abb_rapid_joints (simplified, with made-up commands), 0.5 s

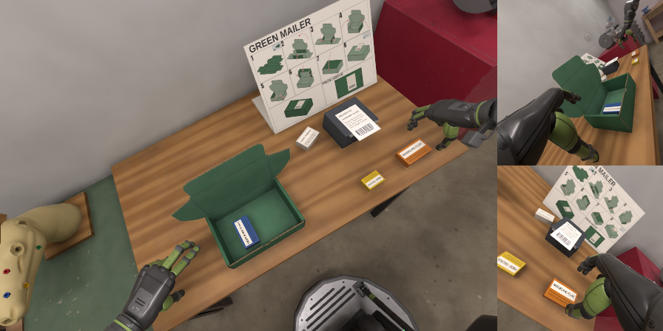R joints 36 104 -62 121 57 -32 48, 369 -450 108, 1 0 -100, 100 -8 1, 69, tips 15 5 124, 23 89 126, 7 89 125, -10 40 66, -21 39 59. L joints 22 66 -25 102 121 -47 -60, 466 245 154, 24 -43 -87, -43 75 -50, 96, tips 15 12 123, 24 -105 125, 7 -106 125, -10 -41 66, -21 -40 60. Torso joints 424. Base. Camera 291 74 729, 46 -15 -88, -58 -80 -17
T_ROB_R: MoveAbsJ [35.6,104.3,-61.7,121.4,56.8,-31.5,47.6], v10, fine, tool0;
T_ROB_R: g_MoveTo 68.9;
T_ROB_R: Set_thumb [15.0,4.9,124.5];
T_ROB_R: Set_index [23.3,88.6,125.6];
T_ROB_R: Set_middle [6.5,89.1,125.4];
T_ROB_R: Set_ring [-10.2,40.0,66.0];
T_ROB_R: Set_little [-21.2,39.4,59.3];
T_ROB_L: MoveAbsJ [21.6,65.8,-24.8,102.4,121.0,-46.7,-60.0], v10, fine, tool0;
T_ROB_L: g_MoveTo 96.0;
T_ROB_L: Set_thumb [15.1,12.4,122.7];
T_ROB_L: Set_index [23.9,-104.9,124.6];
T_ROB_L: Set_middle [6.6,-106.1,125.2];
T_ROB_L: Set_ring [-10.4,-40.6,66.3];
T_ROB_L: Set_little [-21.3,-39.5,59.6];
Set_torso [424.5];
Set_base [0.0,0.0,0.0];

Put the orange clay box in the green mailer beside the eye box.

T_ROB_R: MoveAbsJ [34.5,99.1,-68.2,117.6,43.6,-27.9,56.4], v150, fine, tool0;
T_ROB_R: g_MoveTo 69.0;
T_ROB_R: Set_thumb [15.2,5.1,124.5];
T_ROB_R: Set_index [23.3,88.3,125.6];
T_ROB_R: Set_middle [6.5,88.4,125.3];
T_ROB_R: Set_ring [-10.2,39.9,66.0];
T_ROB_R: Set_little [-21.6,39.4,58.6];
T_ROB_L: Set_thumb [15.1,12.6,122.6];
T_ROB_L: Set_index [24.1,-106.2,124.4];
T_ROB_L: Set_middle [6.6,-106.3,125.2];
T_ROB_L: Set_ring [-10.4,-40.8,66.5];
T_ROB_L: Set_little [-21.0,-39.5,59.7];
Set_base [0.0,0.1,0.0];
